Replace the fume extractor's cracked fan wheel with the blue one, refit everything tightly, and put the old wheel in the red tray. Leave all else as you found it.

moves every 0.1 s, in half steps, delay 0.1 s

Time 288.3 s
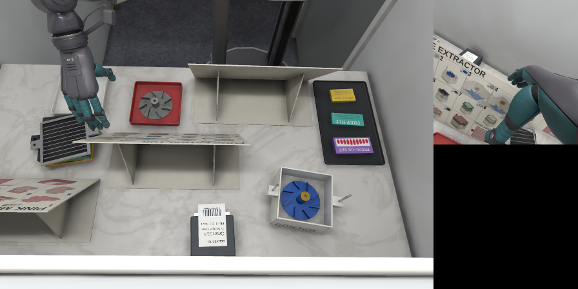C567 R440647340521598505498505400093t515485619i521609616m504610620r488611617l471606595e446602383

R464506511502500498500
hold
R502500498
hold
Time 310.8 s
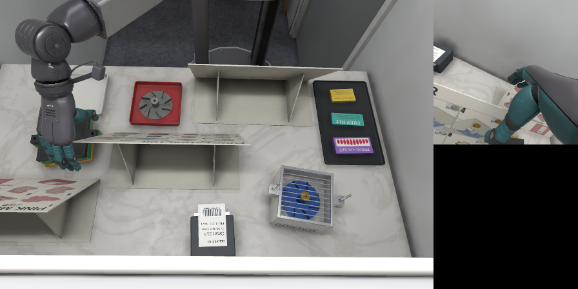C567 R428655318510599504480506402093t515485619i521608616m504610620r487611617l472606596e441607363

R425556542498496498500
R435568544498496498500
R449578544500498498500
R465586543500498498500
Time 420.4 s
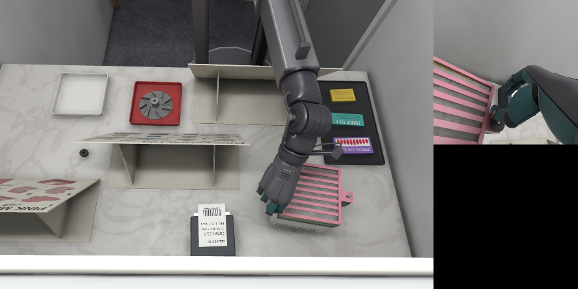C567 R542680291498600496460496408035t524525621i524575623m506575623r491532578l482532570e548631345

R485502522t492496501
R495500524t494493502
R507500522t497491502
R515500519t499491502
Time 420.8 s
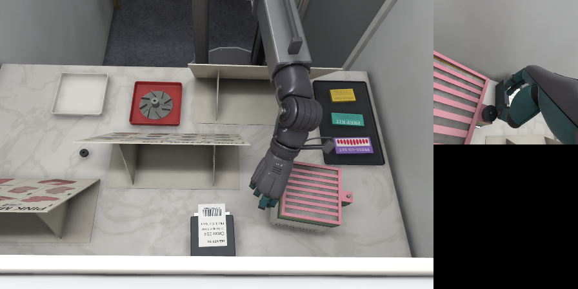C567 R539680295498600496461496408033t513527620i524575623m506575623r491532578l482532570e545631349

R522502509t502491502
R526502505t504492501
R522502511504500498500t506496501
R515502519508496496500t508499500
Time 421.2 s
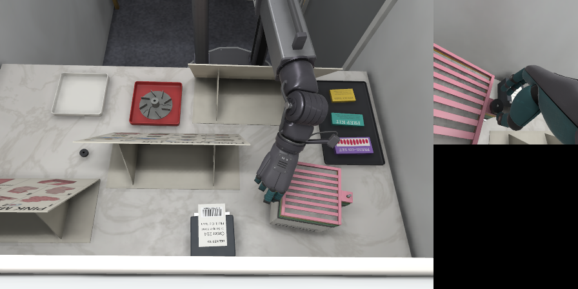C567 R543680298498600496461495408043t508517622i524575623m506575623r491532578l482532570e548631352

R508502512506470498500t504502500
R500500504504442500500t501504500
R496500500502428498500
R498500498500430498500
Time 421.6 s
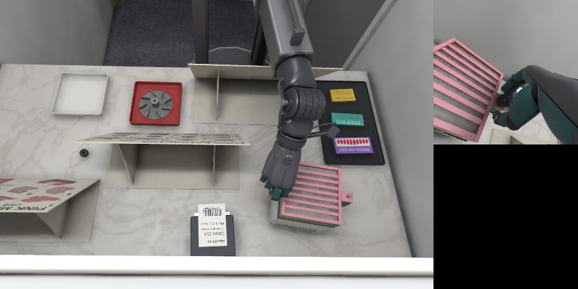C567 R545680301499600500481500402043t516518622i524575623m506575623r491532578l482532570e545631353

R498500498498456498500
hold
hold
R498500498500500500500
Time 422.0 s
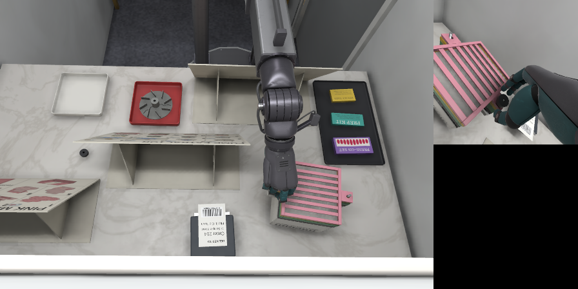C567 R545680300500600499514499401040t515520622i524575623m506575623r491532578l482532570e537631353

hold
hold
hold
Rt500503500i500497500m500497500
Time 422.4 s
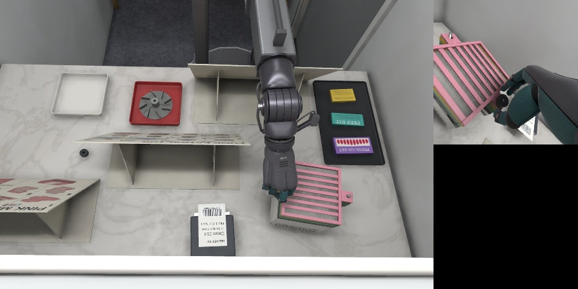C567 R545680300500600499514499401040t515520622i524575623m506575623r491532578l482532570e537631353

Rt500506500i500495500m500495500
Rm500495500
Rt500506499i500495500m500495500
Rt500505499i500495500m500495500
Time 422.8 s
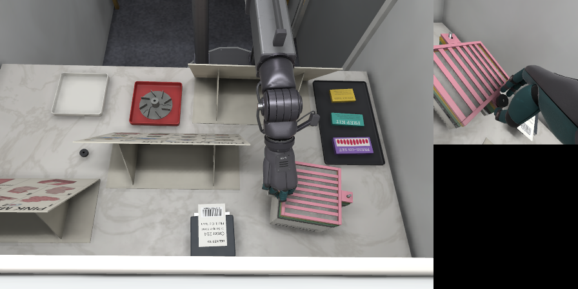C567 R545680300500600499514499401032t515524623i524571623m506571623r491532578l482532570e537631353

Rt500505500i500495500m500495500
Ri500495500m500495500
Rt500498500i500495500m500495500
Ri500495500m500495500
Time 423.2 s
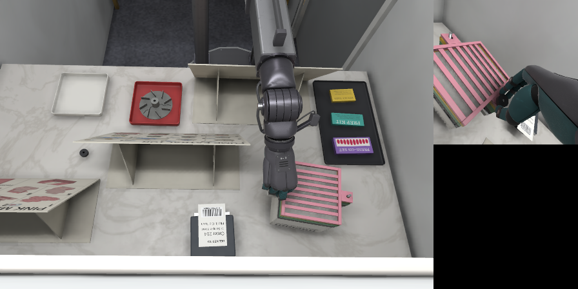C567 R545680300500600499514499401022t515528622i524566623m506565623r491532578l482532570e537631353

Rt500505498i500498499m500498499
Rt501515496i499494499m500494497r501499497l501500498
Rt502524492i498490497m500491495r501499496l502499496
R498500500500510500500t502525491i498488497m500488495
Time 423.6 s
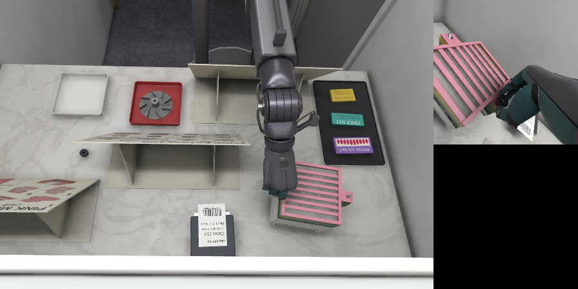C567 R545680300500600499514499401020t515528622i524563623m506563623r491532578l482532570e537631353

R498500500500534500500i498487497r500499496l502499496
R500498500500554500500r500499496l501499496
R498498500500562500500t504524491m499488495r500499496
R498500500500564500500t506524491r500499496l501500496
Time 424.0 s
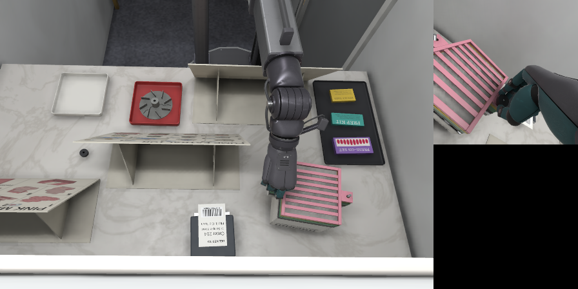C567 R545680300500600499492499400017t513530622i524562623m507563623r492530573l483531565e542631354

R498498500500562500500i497489497r500499496l501500496
R498498500500562500500
R498498500500564502500t508524491r500499496l500500497
R498498500500554502500r500499496
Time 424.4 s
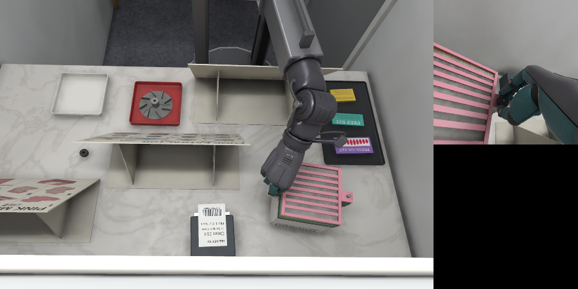C567 R546680300500600500448500415017t512530622i524562623m506563623r492529569l484530560e553631351

R498498500500530500500
Rt508525490r500500497l500501499
hold
hold
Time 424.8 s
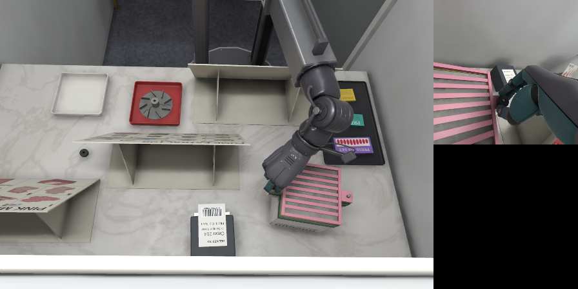C567 R545680300500600500428499431017t513530622i524562623m506563623r492528566l483530558e558631347

Rr499501497l501500500
hold
hold
hold
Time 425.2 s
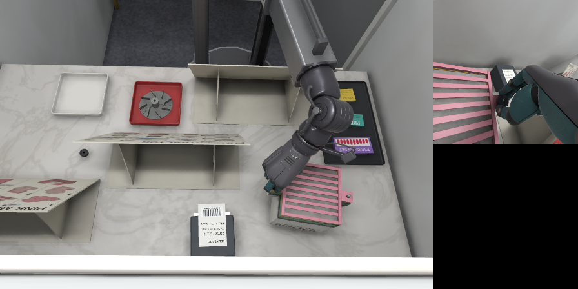C567 R545680300500600500428500431017t514530622i524562623m506562623r492529564l483531557e558631347

hold
hold
hold
hold
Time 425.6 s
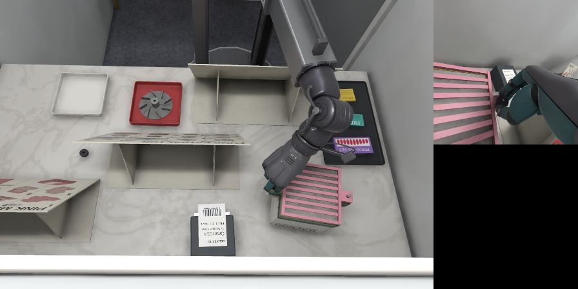C567 R545680300500600500428500431017t515530622i524562623m506562623r492529564l483531556e558631347

hold
hold
hold
hold
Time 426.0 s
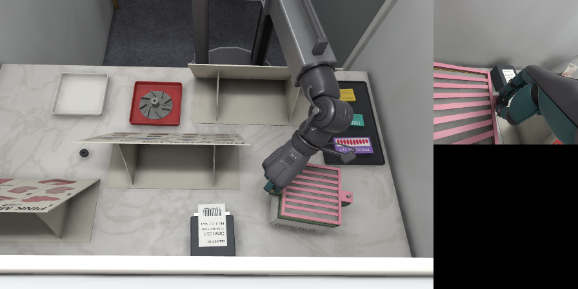C567 R545680300500600500428500431017t515530622i524562623m506562623r492529564l483531556e558631347

hold
hold
hold
hold
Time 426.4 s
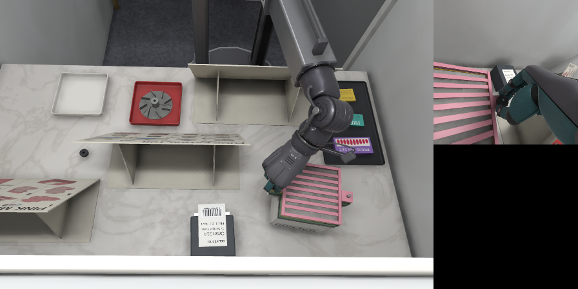C567 R545680300500600500428500431017t515530622i524562623m506562623r492529564l483531556e558631347

Rm499490496r500500499
hold
Rt504517494i499492498m500493497
Rt501504499i500498500m501499500r500500499l500500501
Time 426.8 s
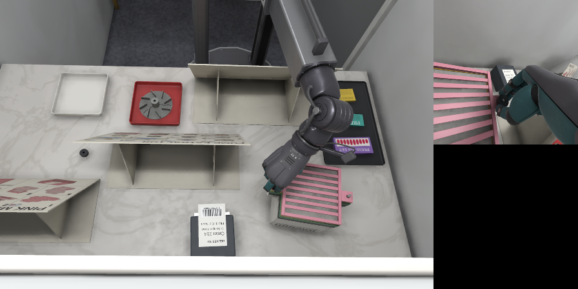C567 R545680300500600500428500431017t515530622i524562623m505562623r492529564l483531556e558631347

Rt500499500i500501500m501501500r499500500l499500500
Rl500500499
Rt500499500i499501500m500501500l501500500
Rl501500500
R500498500t501496500i500503500m500504500
Rt501493499i500509499m500508499r500500503l500500502
R496488500i500511499m500511499r500501506l500500508
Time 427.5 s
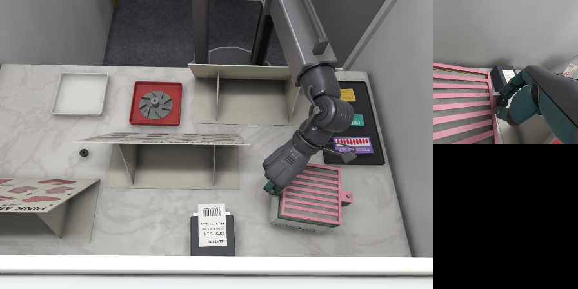C567 R546680300500600500428499431025t515526622i524566623m506566623r491529564l482531556e558630347

R488460502t500497500i500507500m500506500l500501511
R476434503i500502500l500501507
R456422507m500499500r500500505
R436424510r500500505l500501502
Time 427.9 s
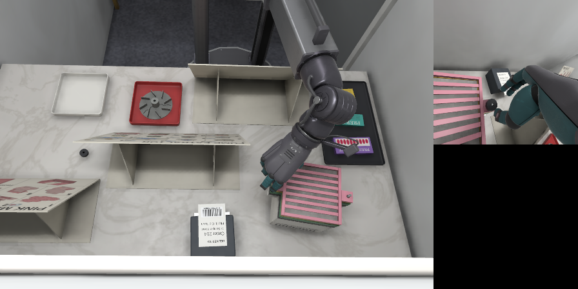C567 R542670301500600500428499431038t515521622i524574623m506574623r492530571l482531565e556624348

R424430509l500501503
R418434511r500502504l500501505
R411442515l500501505
R409450519502498500500
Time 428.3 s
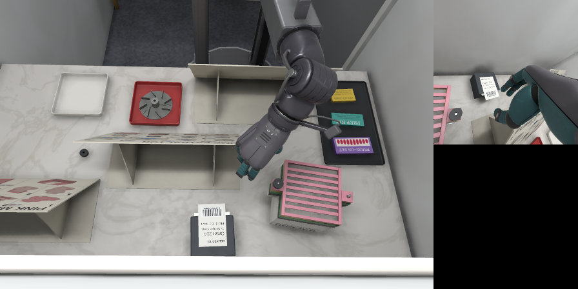C567 R525655304500600500428500431037t515522622i524573623m506573623r492531577l482532568e543610350

R405460525500494500500
R403468529500490502500
R403478533500488502500
R403486535500488500500
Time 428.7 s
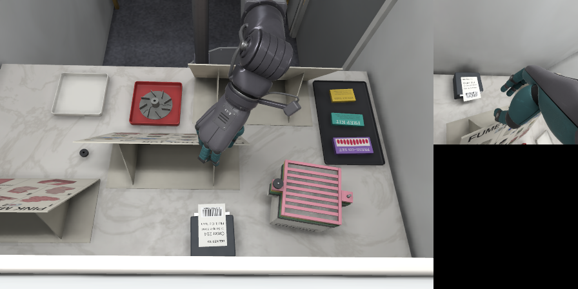C567 R505646309499600500432500427037t515522622i524573623m506573623r492532578l482533571e525602356

R401492539500486500500
R401498539500484500500
R405504541500484500500
R403508543500484500500
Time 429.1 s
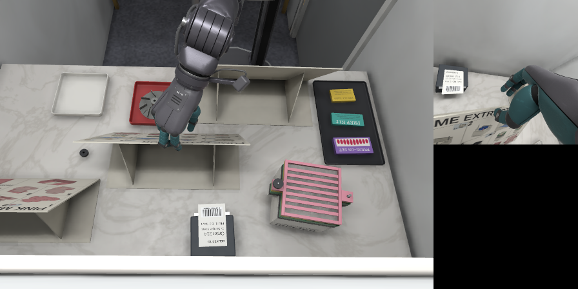C567 R484645318500600500441500419037t515522622i524573623m506573623r492532578l482533571e505601365

R405510543502482502500
R407512543500482502500
R404512545500482500500
R405512543500482500500
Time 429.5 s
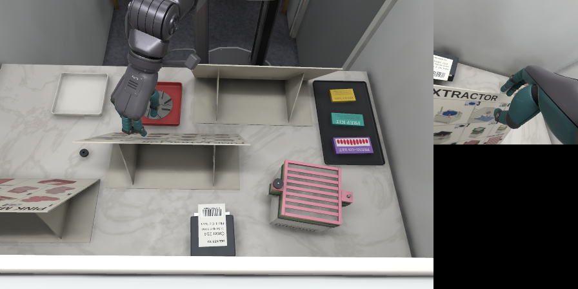C567 R463647328500600499452499412037t515522622i524573623m506573623r492532578l482533571e485603375

R405514541500482500500
R405518539500484500500
R405526537502484500500
R407534533502484500500
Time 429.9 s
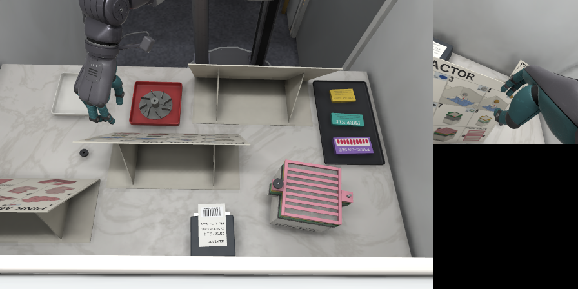C567 R442651337500600499464499407037t515522622i524573623m506573623r492532578l482533571e464605384

R409544527500484500500
R413552519500484500500
R418564511500486502500
R428572504500488502500
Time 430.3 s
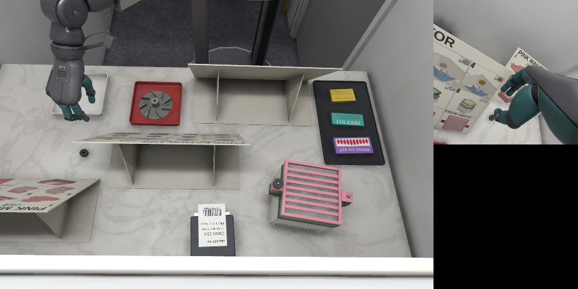C567 R425659342500600500475500403037t515522622i524573623m506573623r492532578l482533571e444613389

R438580494500492500500
R444588488500492500500
R452592486500494500500
R458594485500494502500
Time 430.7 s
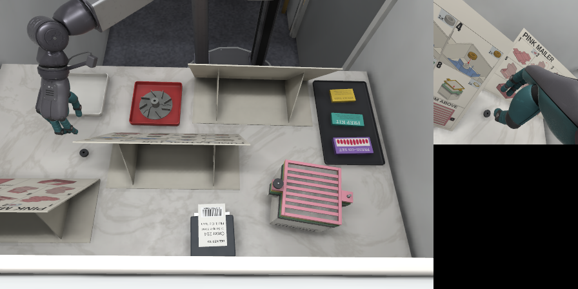C567 R409679341500600500484500401037t515522622i524573623m506573623r492532578l482533571e429628388

R462596487500496502500
R468598489500496500500
R478598491
R484594491500498502500
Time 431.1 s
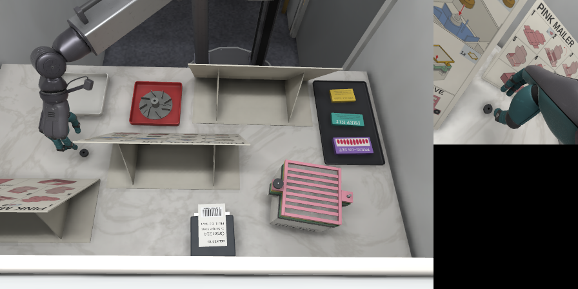C567 R401701339501600500487500401037t515522622i524573623m506573623r492532578l482533571e419646385

R492580496
R498558498
R500528498
hold
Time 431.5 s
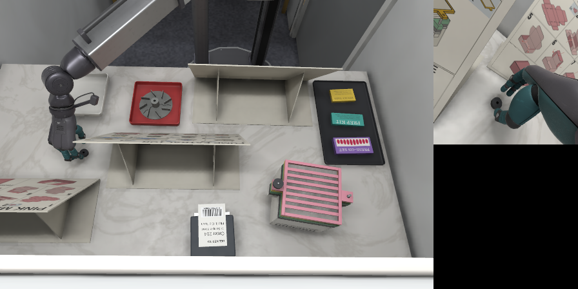C567 R399716338500600500487500401037t515522622i524573623m506573623r492532578l482533571e417661384

R502500500
hold
hold
hold
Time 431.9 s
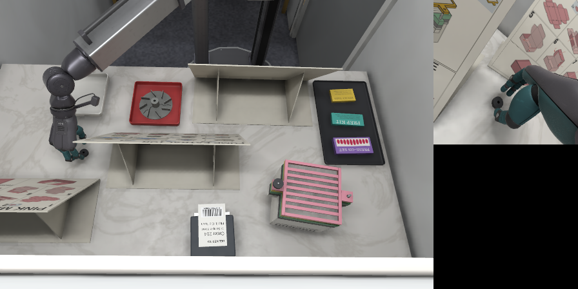C567 R399716338499600500487500401037t515522622i524573623m506573623r492532578l482533571e417662384

R502500498
hold
R502500498
hold
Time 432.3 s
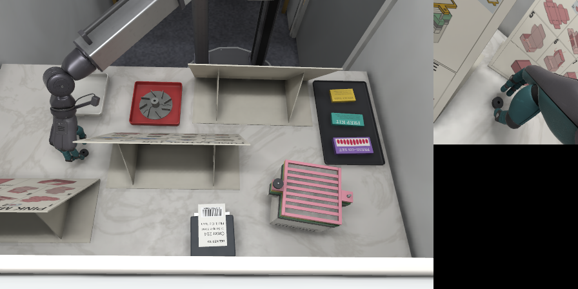C567 R400716338499600500487500401037t515522622i524573623m506573623r492532578l482533571e417662384

hold
R502500498
hold
hold
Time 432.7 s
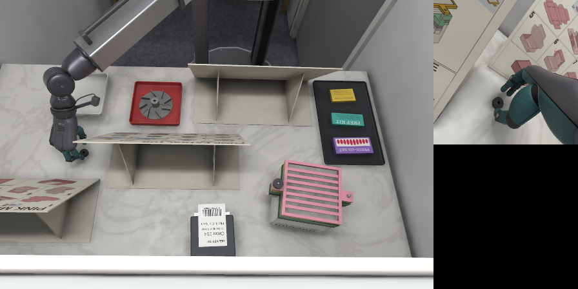C567 R400716338499600500487500401037t515522622i524573623m506573623r492532578l482533571e417662383

R500508498
R498520496500500498500
R498526496
R498524498
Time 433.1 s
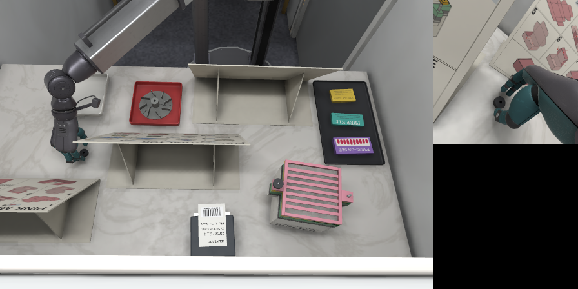C567 R399719338500600500487500401037t515522622i524573623m506573623r492532578l482533571e417664383

R500514498
R500506498
hold
hold
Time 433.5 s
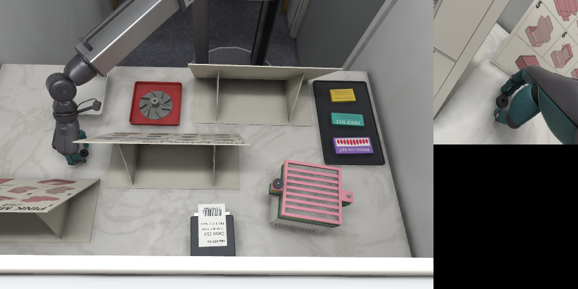C567 R399722337500600500487500401037t515522622i524573623m506573623r492532578l482533571e416667383

hold
hold
Rt500504500i500497500m500497500
Rt500506500i500496500m500496500
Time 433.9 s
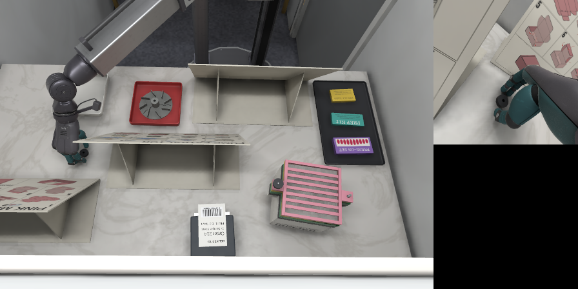C567 R399722337500600500487500401037t515522622i524573623m506573623r492532578l482533571e416667383

Ri500495500
Rt500505500i500495500m500496500
Rt500505500i500495500m500496500
Ri500495500m500496500
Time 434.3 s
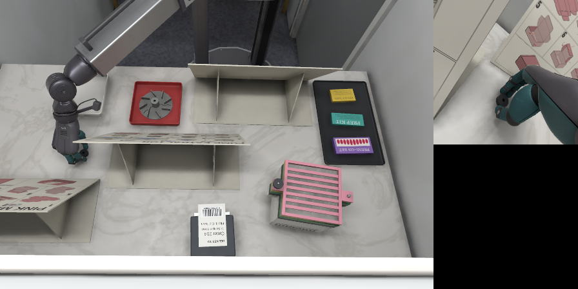C567 R399722337500600500487500401025t515528622i524567623m506568623r492532578l482533571e416667383

Rt500505500i500495500m500496501
Rt500501499i500499500m501500500
Rt500507497i499497499m500498499r500499498l501500499
Rt501513495i499495498m500495497r500499496l501499496
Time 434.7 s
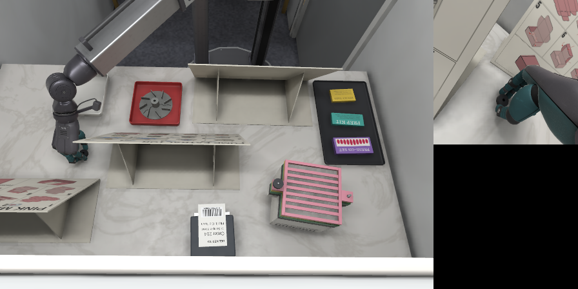C567 R399722337500600500487500401021t515529622i524565623m506566623r492532578l482533571e416667383

Rt501516495i499492498m500493497l502499496
Rt501514495r500499496l502499496
R502494500r500499496l502499496
R502482500m499493497r500499496l501499496
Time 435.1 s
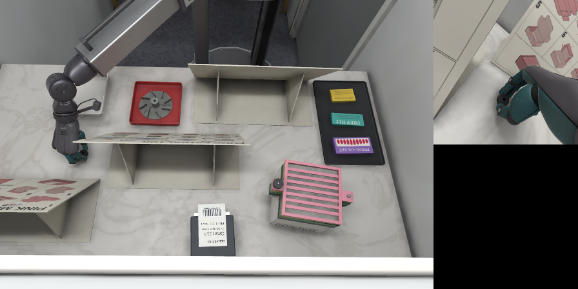C567 R399722337500600500487500401018t515532621i524564623m506566622r492531575l483531566e416667383

R500472498r500499496l501499496
R500470498t502513496r500499496l501499496
R500478498
R502490500r500499496l500500497
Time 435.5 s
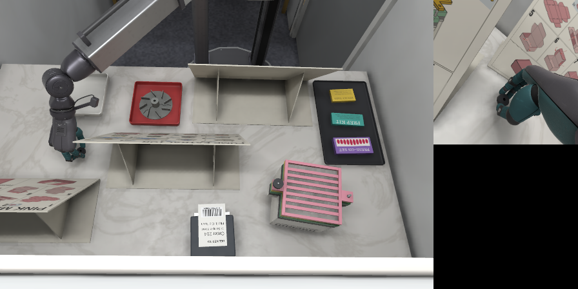C567 R399716337500600500487500401018t515532621i524564623m505566622r492529570l484530561e416662383

hold
Rr500499496
R500500498
Rr500500496l500501499
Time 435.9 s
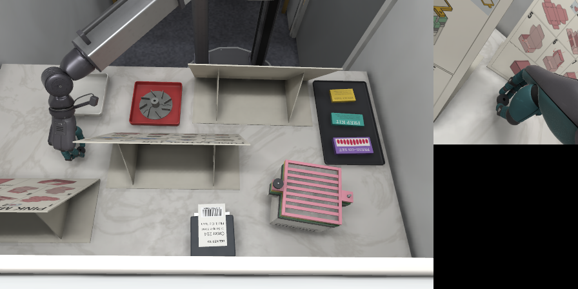C567 R399716338500600500487500401018t516532622i524564623m505566622r492528567l483530558e416661383

hold
hold
hold
hold
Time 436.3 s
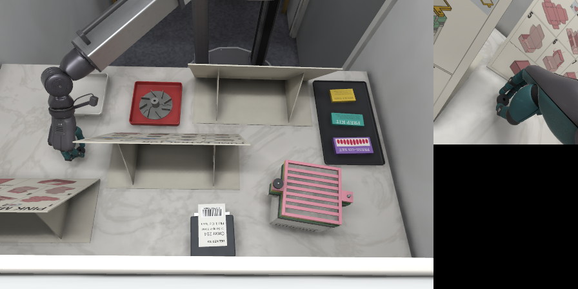C567 R399716338500600500487500401018t516532622i524564623m505566622r492528565l483531557e416661383

hold
hold
hold
hold
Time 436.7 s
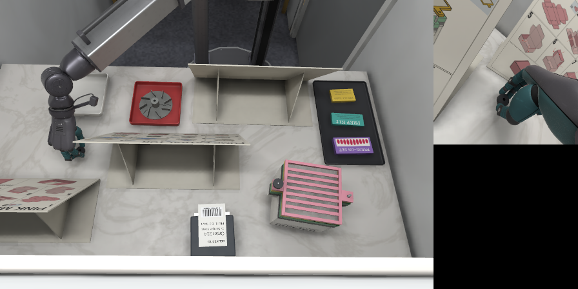C567 R399716338500600500487500401018t516532622i524564623m505566622r492528564l483531557e416661383

hold
hold
hold
hold
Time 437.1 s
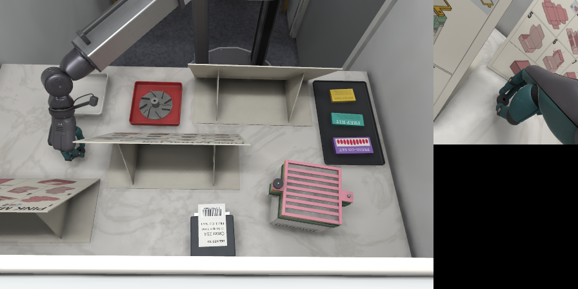C567 R399716338500600500487500401018t516532622i524564623m505566622r492528564l483531557e416661383

hold
hold
hold
hold
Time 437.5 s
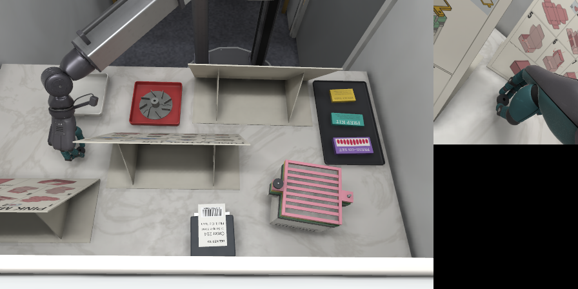C567 R399716338500600500487500401018t516532622i524564623m505566622r492528564l483531557e416661383

hold
hold
hold
hold
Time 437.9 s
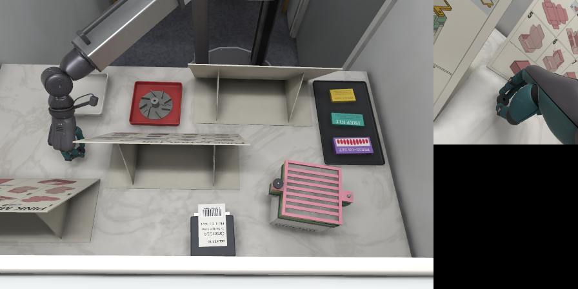C567 R399716338500600500487500401018t516532622i524564623m505566622r492528564l483531557e416661383

hold
Rt500513496i498492498m501494498r500501498
hold
hold
